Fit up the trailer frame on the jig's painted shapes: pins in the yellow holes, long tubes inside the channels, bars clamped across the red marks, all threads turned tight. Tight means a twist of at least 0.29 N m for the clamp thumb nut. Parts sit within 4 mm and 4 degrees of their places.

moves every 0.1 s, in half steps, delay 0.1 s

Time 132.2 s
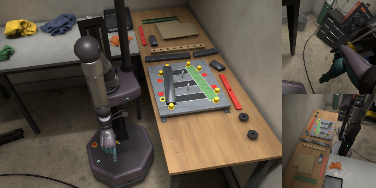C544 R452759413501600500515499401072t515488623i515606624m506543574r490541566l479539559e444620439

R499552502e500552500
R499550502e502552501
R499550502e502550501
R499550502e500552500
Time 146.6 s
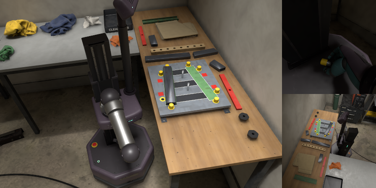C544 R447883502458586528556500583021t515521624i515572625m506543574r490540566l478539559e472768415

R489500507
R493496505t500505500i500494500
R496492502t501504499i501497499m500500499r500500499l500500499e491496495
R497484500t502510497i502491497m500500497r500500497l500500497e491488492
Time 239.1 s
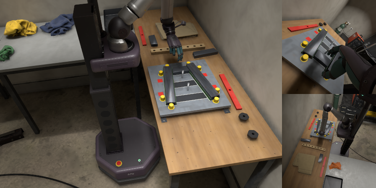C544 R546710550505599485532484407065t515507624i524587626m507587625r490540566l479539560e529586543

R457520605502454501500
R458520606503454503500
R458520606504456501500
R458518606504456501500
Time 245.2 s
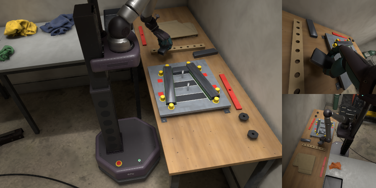C544 R531715585507600496586492449045t515517624i524577626m506577626r490543556l478542551e522589561

R538476370498544499500
R538474370500542500500
R539474369500542500500
R538474367500542500500t502533490m500483495
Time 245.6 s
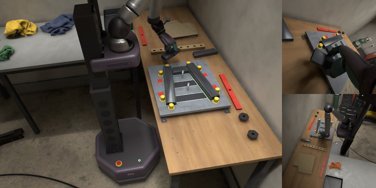C544 R539711560506600494567492427045t515517624i524577626m506577626r490543556l478542551e524583548

R537476369500542500500
R536476373500542500500
R533480386500536500500
R528484404498530499500
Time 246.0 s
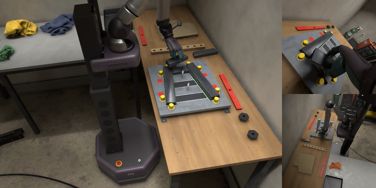C544 R546708538504600493547492412045t515517624i524577626m507577626r490543556l478542551e524577534

R523490420498526499500
R521494429498524499500
R520496433500522500500
R518498434500520500500
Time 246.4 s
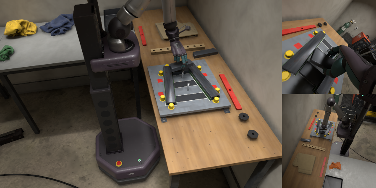C544 R550707524503600492532492406045t515517624i524577626m507577626r490543556l478542551e524576526

R520500433500520500500
R520504433500522500500
R517520436500520500500
R515538448500518500500
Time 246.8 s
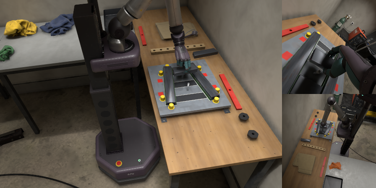C544 R554708512502600492520492402045t515517624i524577626m507577626r490543556l478542551e526576520

R508546465
R504540483
R498524493
hold
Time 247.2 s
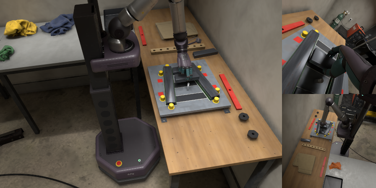C544 R556716506501600492514492401045t515517624i524577626m507577626r490543556l478542551e532582518

hold
Rt503532491m499483495
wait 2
R497498500500502500500
R496502502
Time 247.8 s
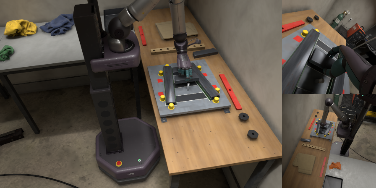C544 R556717506501600492514492401045t515517624i524577626m507577626r490543556l478542551e533584518

R496506502501502498500
R497508500
R498508499
R498508499
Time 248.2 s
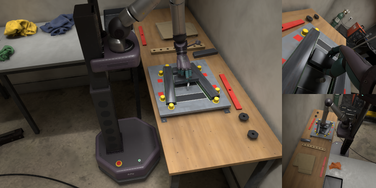C544 R556719507502600492513492401045t515517625i524577626m507577626r490543556l478542551e534585519

R498508499
R498510499
R498510499
R498510499
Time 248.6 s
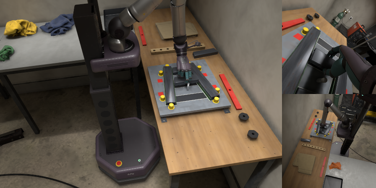C544 R556721507502600492513492401045t515517625i524577626m507577626r490543556l478542551e535587519

R497508500
R497508500
R499510502
R499510502
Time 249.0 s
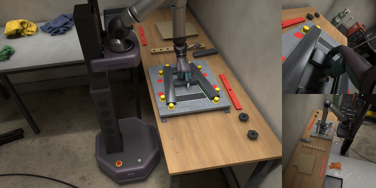C544 R556724507502600492513492401045t515517625i524577626m507577626r490543556l478542551e537589520

R500510500
R498494499
R498494499
hold
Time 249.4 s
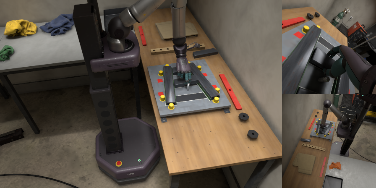C544 R556724507502600492513492401045t515517624i524577626m507577626r490543556l478542551e538590520

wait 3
Rt504535489m499482494
R495494496
R491494495
R494496495
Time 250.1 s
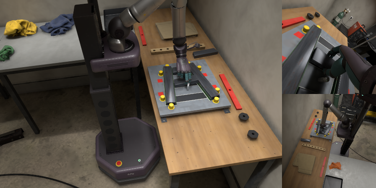C544 R556724507502600493513492401045t515517624i524577626m506577626r490543556l478542551e537589520

R494500498
R497502500
R496504502
R497506500
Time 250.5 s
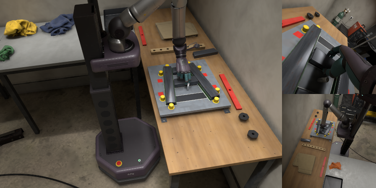C544 R555724507502600493513492401045t516517624i524577626m506577626r490543556l478542551e537589520

R497508500
R498506499
R498502499500502500500
Rt502535489i498482496
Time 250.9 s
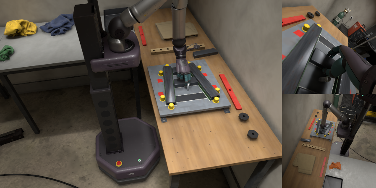C544 R555726507502600492513492401045t516517624i524577626m506577625r490543556l478542551e539591521

hold
hold
R498496499
hold
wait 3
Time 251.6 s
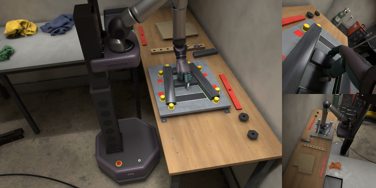C544 R555726507502600492512492401045t515517624i524577626m506577625r490543556l478542551e539591521

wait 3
R498500499t501527493i499487497m500487496
Rt500509498i500495499m500495499
R497500497t500499500i500501500m500501500
Rt500497500i500503500m500503500
R497500500t500495500i500505500m500505500
hold
Ri500501500m500504500
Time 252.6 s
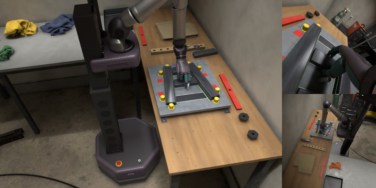C544 R555726507502600492512492401050t516515625i524580625m506579626r490543556l478542551e539591521

Ri500499500m501504499
Rt499495499
Rt499494499m501504500
hold
R499498502t498493499m501504500
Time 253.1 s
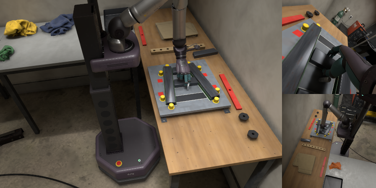C544 R555726507502600493511492401052t516515624i524581625m506582625r490543556l478542551e539591520

R499496502t498493500m501503500
R499488502
R499474504t499500500i500499500m501500500r500497510l501497509
R499444504t500508500i499496500m500496500r500497509l501497508
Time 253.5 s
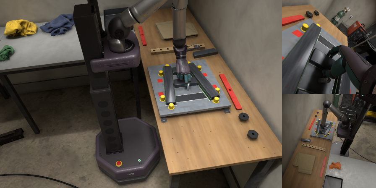C544 R555725506501600493511493401056t515512624i524581625m506584625r490543556l478542551e539591520

R502420507t501511499i499495499m500494499r500499503l500499503
R512414520500498500500t500505500i500499500m500498500r500500501l500500501
R524428543502498501500t500494500i500506500m500504500r500500502l500500501
R541458573502496501500t499486501i500510501m500507501r500500502
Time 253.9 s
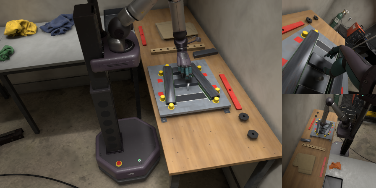C544 R556713509502600493512493401043t516521624i523578625m506580625r490541563l478539557e531582519

R553484596502496501500i500508500m500506500r500500502l500500502
R559504607502496501500
R558514606504496501500
R548516592r500500501
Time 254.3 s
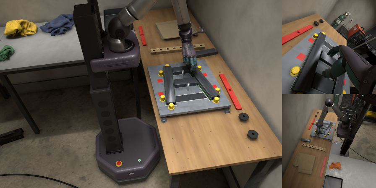C544 R565710525501600494515493401064t515507625i523587625m506587625r490540565l478539559e531582523

R540514577
R539514572503496500500
R542516574
R547520587503496500500
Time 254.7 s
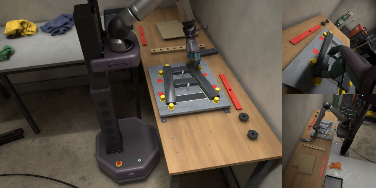C544 R573713540501600495516495401065t515507625i524587625m506587625r490540566l478539559e536589529

R554522597503496500500
R559526607503496500500
R559528610504496501500
R559528610504496501500
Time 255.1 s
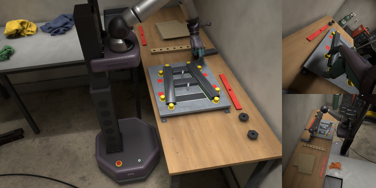C544 R583717557500600496519496402065t515507625i524587625m506587625r490540566l478539559e540599537

R559528607503496500500
R559530607503496500500
R558530606504496498500
R556528602504496498500
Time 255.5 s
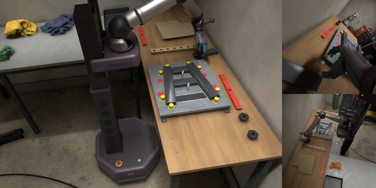C544 R593722577499600498521498402065t515507625i524587625m506587625r490540566l478539559e544614548

R550524589504496498500
R537518568
R524512543503498500500
R513504522
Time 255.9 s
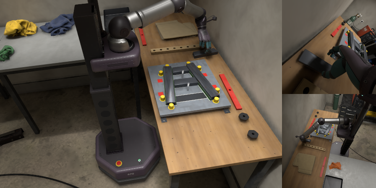C544 R602727592499600499523500403065t515507625i524587625m506587625r490540566l478539559e542631559

hold
hold
hold
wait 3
R498498496
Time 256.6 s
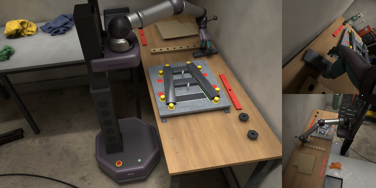C544 R603727594499600500523500403065t515507625i524587625m506587625r490540566l478539559e541635561

hold
hold
R497498497
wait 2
R507500501
R513506503
R513522503
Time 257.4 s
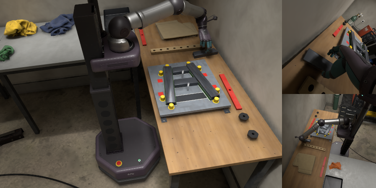C544 R603727594499600500523500403065t515507625i524587625m506587625r490540566l478539559e541635561

R506538500
R501542498
R500534497
R497520497
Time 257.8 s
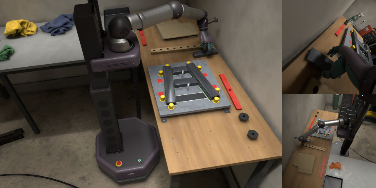C544 R605733594499600500523500403065t515507625i524587625m506587625r490540566l478539559e540643563

R497508497
hold
Rt500505500i500494500m500494500
Rt500511500i500488500m500488500
